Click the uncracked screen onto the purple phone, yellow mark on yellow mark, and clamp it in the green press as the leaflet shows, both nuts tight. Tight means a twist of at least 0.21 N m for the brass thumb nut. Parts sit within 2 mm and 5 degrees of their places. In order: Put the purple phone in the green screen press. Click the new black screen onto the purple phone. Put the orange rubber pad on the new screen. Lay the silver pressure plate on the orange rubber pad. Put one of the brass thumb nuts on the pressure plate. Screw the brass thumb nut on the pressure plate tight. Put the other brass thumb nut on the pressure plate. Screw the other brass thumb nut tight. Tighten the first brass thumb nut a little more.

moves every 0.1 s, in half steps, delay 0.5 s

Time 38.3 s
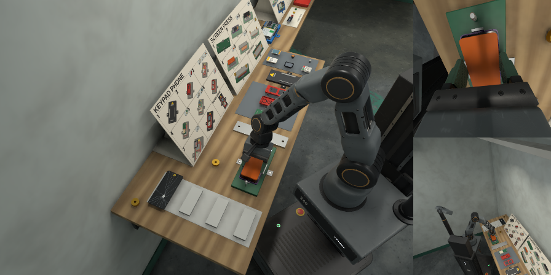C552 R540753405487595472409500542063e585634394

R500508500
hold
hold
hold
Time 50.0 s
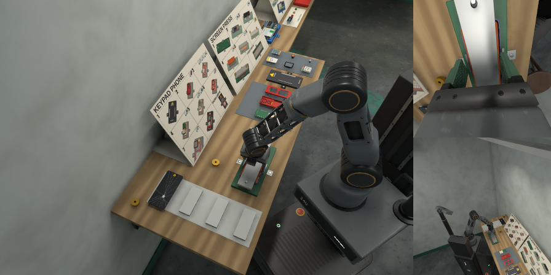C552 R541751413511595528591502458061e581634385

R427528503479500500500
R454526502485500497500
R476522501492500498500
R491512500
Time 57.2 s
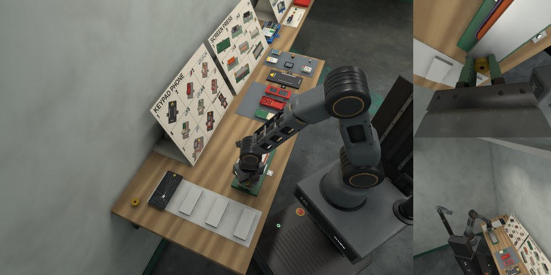C552 R532752388500600500597500524027e581634380

R501502502502622499500
R500502500500620500500
R500502500500620500500
R500502500502620499500
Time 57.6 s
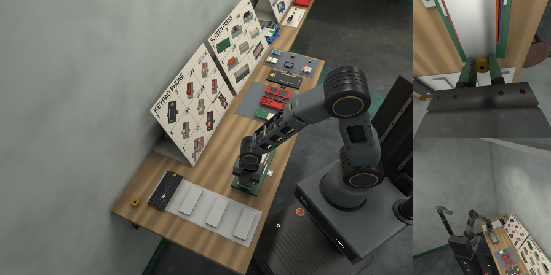C552 R532752388500600500582500442027e581634380

R500502500500620500500
R500502500500620500500
R500502500500620500500
R500502500500620500500
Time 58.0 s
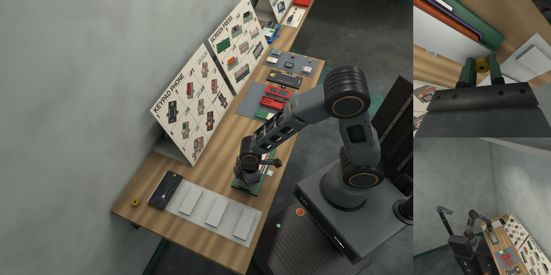C552 R532752388500600500509500400027e581634380

R500502500500620500500
R499502498500620500500
R499502498500620500500
R499502498500620500500
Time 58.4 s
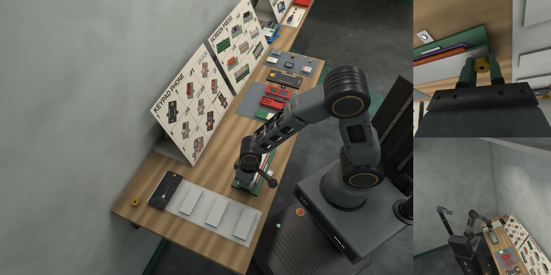C552 R532752388500600500430500428027e581634380

R499502498500620500500
R499502498500620500500
R497502499500620500500
R497502499500620500500
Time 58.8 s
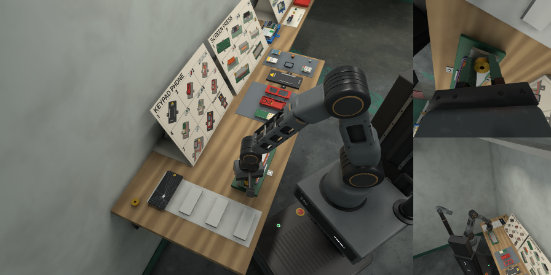C552 R532752388500600500400500506027e581634380

R497502499500612500511
R497502499500572500500
hold
R497502499500504500500
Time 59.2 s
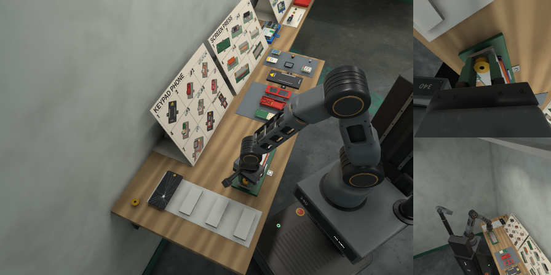C552 R532752388500600500440500580027e581634380

hold
hold
hold
hold
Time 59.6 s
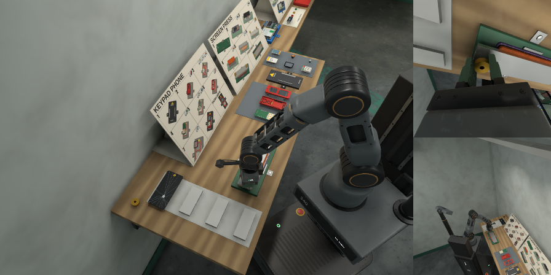C552 R532752388500600500499500600029e581634380

R500500500500454500500
R500500500500406500500
R500500500500384500500
R500500500500382500500
R500498500500382500500
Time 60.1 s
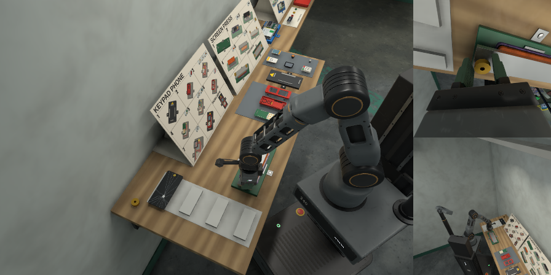C552 R532753388500600500500500600038e580634380

R500498500500384500500
R501500502499384498500
R501500502499382498500
R500500500500382500500
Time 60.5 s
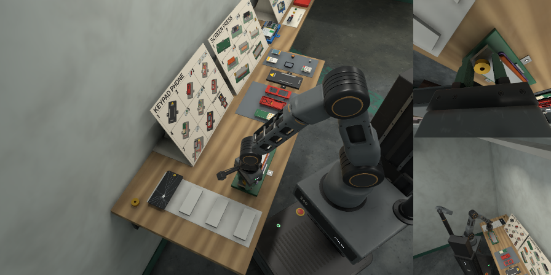C552 R532753388500600500432500573038e580634380

R499500498500384500500
R500500500500382500500
R498500501500382500500
R500500500500384500500
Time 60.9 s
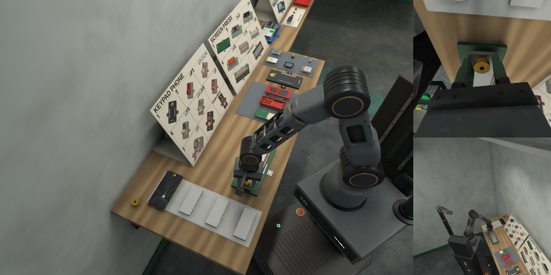C552 R532753388500600500400500509038e580634380

R500500500500384500500
R500500500500382500500
R500498500500382500500
R500500500500382500500
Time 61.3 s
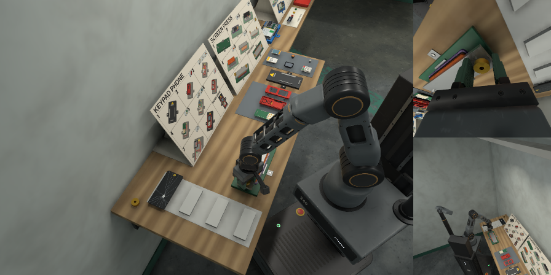C552 R532753388500600500435500424038e580634380

R500500500500384500500
R500500500500384500500
R500498500500382500500
R500500500500382500500
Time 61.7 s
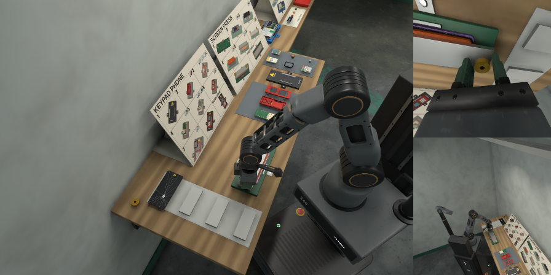C552 R532752388500600500504500400038e581634380

R500500500500384500500
R500500500502384499500
R500500500500382500500
R500500500500382500500
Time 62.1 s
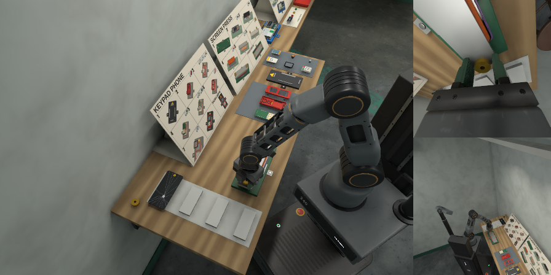C552 R532752388500600500584500445038e581634380

R500500500500390500482
R500498500500430500500
hold
R500500500500496500500
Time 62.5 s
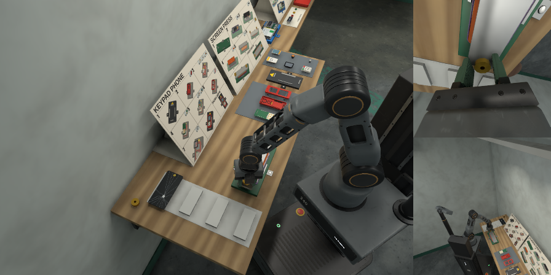C552 R532752388500600500597500526038e581634380

hold
hold
hold
R500500500500500500490
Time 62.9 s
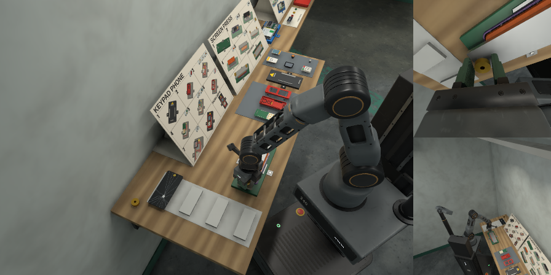C552 R532752388500600500570500571027e581634380

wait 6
R500500500500548500500
R500502500500594500500
R500502500500616500500
R499502498500618500500
R499502498500618500500
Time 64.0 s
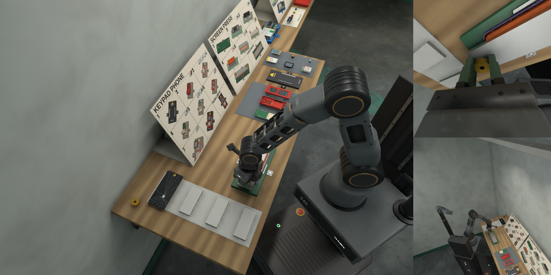C552 R532752388500600500570500571027e581634380

R499502498500616500500
R499502498500616500500
R497500499500618500500
R497500499500618500500
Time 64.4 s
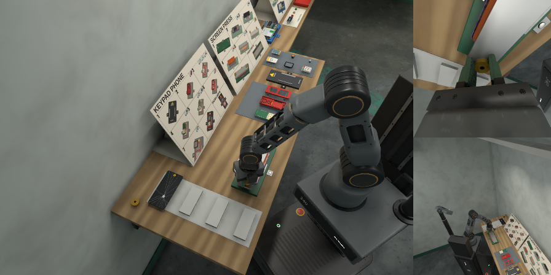C552 R532752388500600500600500504027e581634380

R497502499500618500500
R497502499500618500500
R497502499500618500500
R497502499500616500500
